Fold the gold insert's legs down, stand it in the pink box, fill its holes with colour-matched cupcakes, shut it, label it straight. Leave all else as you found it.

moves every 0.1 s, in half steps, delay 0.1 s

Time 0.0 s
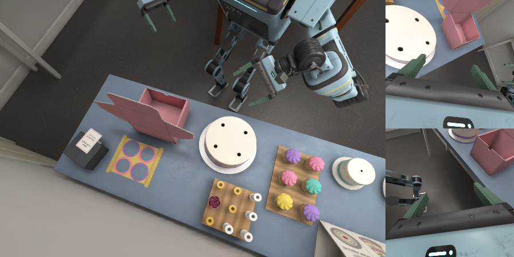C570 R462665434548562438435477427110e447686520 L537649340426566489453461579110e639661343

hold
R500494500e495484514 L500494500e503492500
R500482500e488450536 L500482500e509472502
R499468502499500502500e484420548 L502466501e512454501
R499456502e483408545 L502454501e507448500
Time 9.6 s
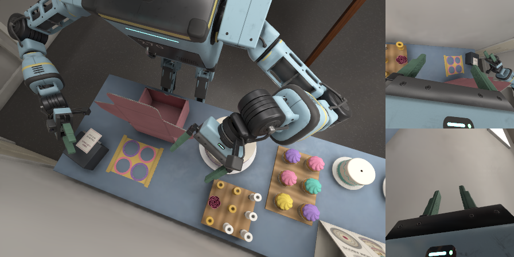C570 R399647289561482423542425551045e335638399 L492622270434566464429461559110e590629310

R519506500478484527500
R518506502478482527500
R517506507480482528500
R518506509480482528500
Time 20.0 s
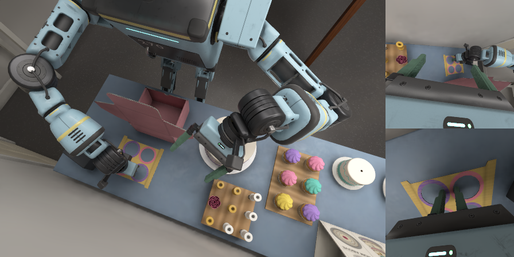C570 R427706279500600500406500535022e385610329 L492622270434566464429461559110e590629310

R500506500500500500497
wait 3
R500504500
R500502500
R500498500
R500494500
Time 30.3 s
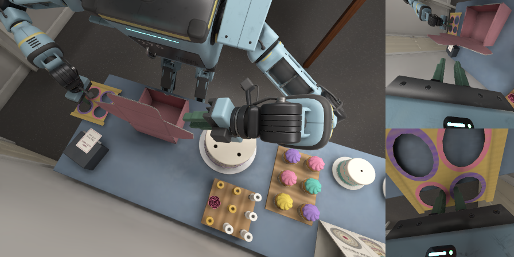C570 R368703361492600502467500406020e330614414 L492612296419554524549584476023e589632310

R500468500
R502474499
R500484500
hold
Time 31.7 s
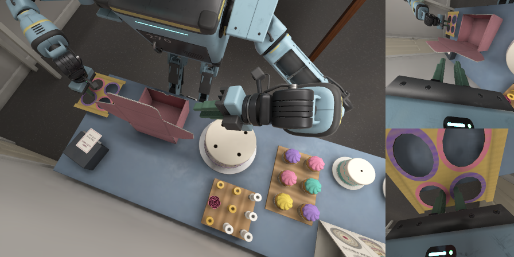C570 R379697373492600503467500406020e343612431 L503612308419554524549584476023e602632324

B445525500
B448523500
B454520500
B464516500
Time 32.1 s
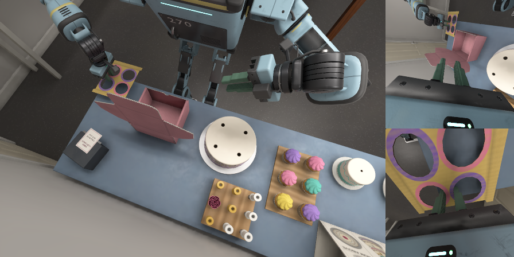C570 R397697392492600502467500406020e360612449 L521612327419553524549584476023e619632342

B476511500
B489505500
hold
hold
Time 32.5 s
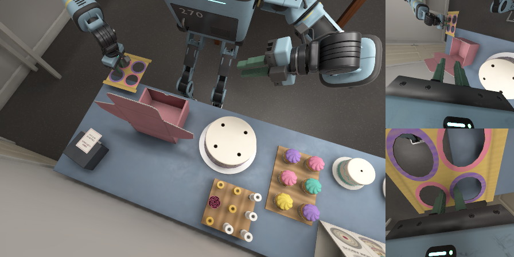C570 R404697399492600502467499406020e365612454 L528612334419553524548584476023e624632348

hold
hold
hold
hold
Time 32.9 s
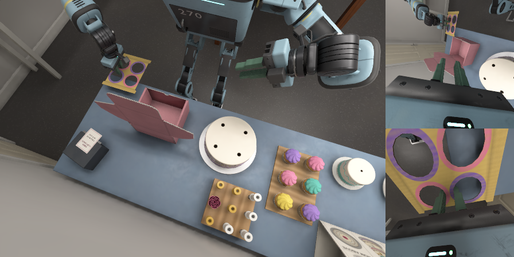C570 R403697398492600503467500406020e365612454 L527612334419554524549584476023e624632347

hold
R502496495499500498500 L490502501
R507490489499500496500 L476506504498500501500
R512484481495500491500 L453510506494502502500
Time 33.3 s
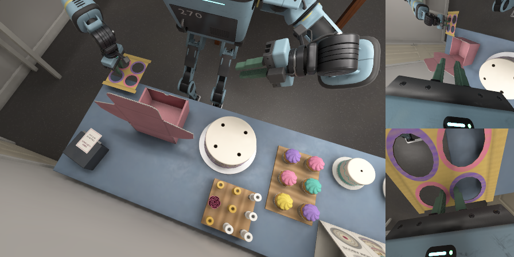C570 R403697398493600502467500406020e365612454 L525613334419554524549584476023e622633346

R516478473493500487500 L432516507492502501500
R520470467493500486500 L416518508492500501500
R523464462492498484500 L407520512492500503500
R526462459491498482500 L401520514492502503500
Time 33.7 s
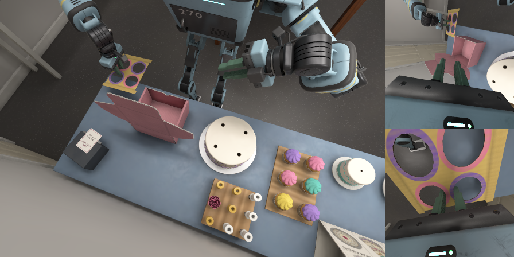C570 R407692393500600498467499406020e365611453 L513615335419554522548583472023e613636340

R526464459491500482500 L401520514494502502500
R524464460490500482500 L402518515
R524464460490500482500 L400516518499500503500
R524462460491500482500 L400514518
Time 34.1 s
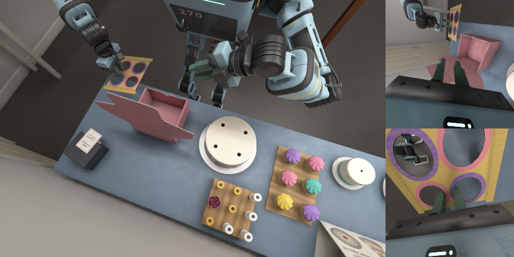C570 R413683383515599491468496405020e365609451 L489620339419554522546583469023e590640330

R524462460491498482500 L402512515501500502500
R524462460490498482500 L400510516504498501500
R524464460490500482500 L400510518
R524462460492500484500 L400506516506498498500
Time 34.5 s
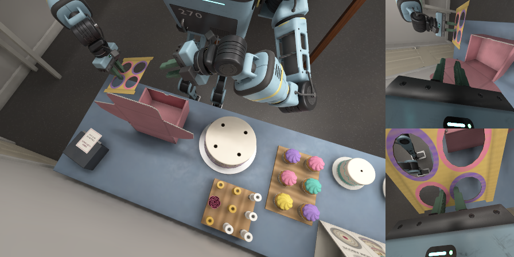C570 R418675375527595485468494406020e364608448 L467623342418553522546584470023e570640327

R525462462492498484500 L402506515508498497500
R523466464492500484500e500490483 L411504512508498497500
R519472470493500486500e500490487 L426504511506496498500
R514478478495500491500 L448502508
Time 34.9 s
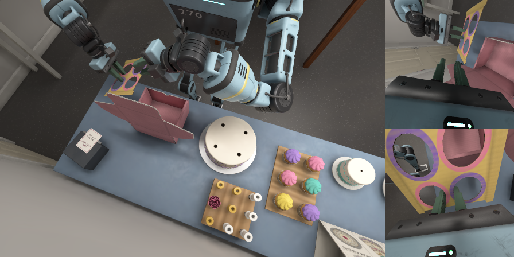C570 R423668367538590480467493406020e364606444 L447624346419554524548584474023e553638327

R509488488496500495500 L466504506502498499500
R504494492497500497500 L484498502
R501498497 L496500499
hold
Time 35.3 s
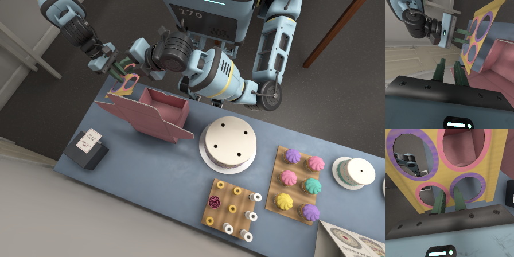C570 R424666364542588478467492406020e364606443 L441624347419554524549584476023e549638328

hold
hold
hold
L502508493
L503518484
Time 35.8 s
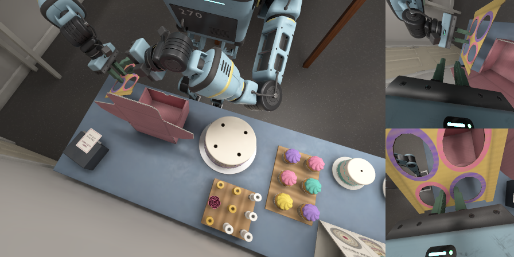C570 R424665364542588478467492406020e364606443 L441624346419554524549584476023e549638328

L505534471
L507546459
L505556454
L501560455
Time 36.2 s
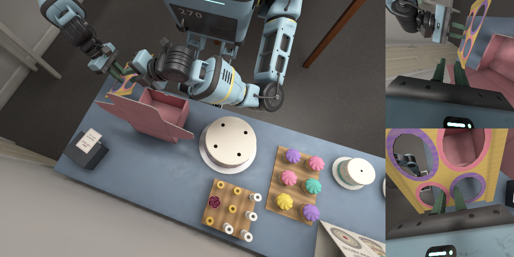C570 R424665364542588478467492406020e364606443 L442632339419554524549584476023e553642329

L491554467498500501500
L481546481
L473532497
L472524504500500500478
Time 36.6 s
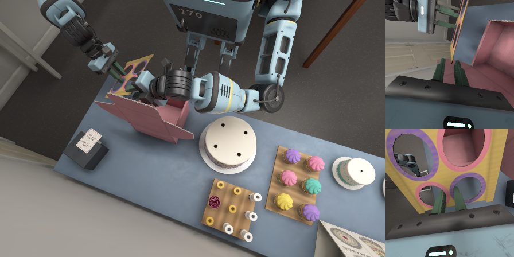C570 R424665364542588478467492406020e364606443 L439643333419554523549584476023e552646331

L479516505
L485510505
L492504503
L494504502
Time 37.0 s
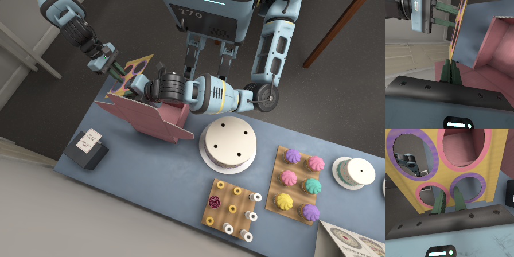C570 R424666364542588478467492406020e364606444 L436646334419554524548584475001e550647332

hold
R504498499
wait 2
L496502501502496499500
L496502501508492499500
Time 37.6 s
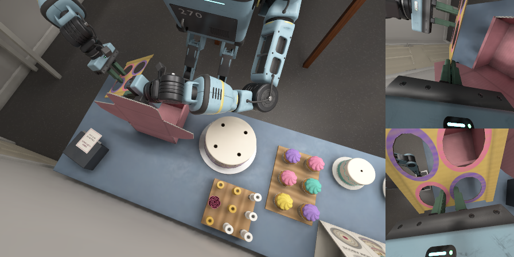C570 R424666365542588478467492406020e364606444 L435646334419554524549584476001e550647332

L496504501514488497500
L499504503520484495500
L499506503525480493500
L499506503529478492500
